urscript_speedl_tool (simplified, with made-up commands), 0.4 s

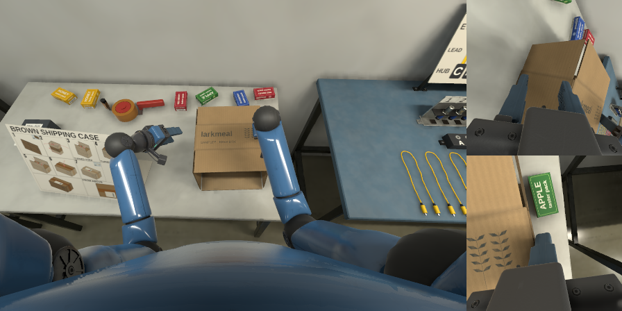R 132 679 457, 18 91 37, 98 -19 1, 0. L -223 670 453, 45 66 60, 70 -68 21, 46. Base. Head 0 61. Camera 1639, 0 88 48, 100 0 0

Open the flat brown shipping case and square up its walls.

right: speedl(in_tool([-0.019, 0.014, 0.009, 1.29, -0.09, 0.41]), a=5)
right: rq_move(214)
left: speedl(in_tool([-0.042, -0.001, 0.043, -0.59, 0.15, -0.38]), a=5)
left: rq_move(99)
set_base([0.000, 0.000, 0.000])
set_head([0.00, 0.00])
